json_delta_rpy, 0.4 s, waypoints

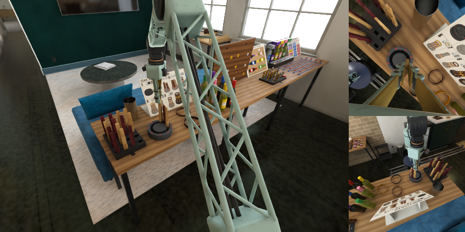R 894 -323 233, -1 1 -100, 61 -79 -1, 8. Base. Camera 51 158 810, 65 -47 -59, -59 -81 0

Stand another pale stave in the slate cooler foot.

{"arm": {"position": {"x": 0.9, "y": -5.6, "z": 0.0}, "rotation": {"roll": -0.8, "pitch": -0.5, "yaw": 0.0}, "grip": 0.00}, "base": {"forward": 0.0, "left": 0.3, "turn_left": 0.0}}
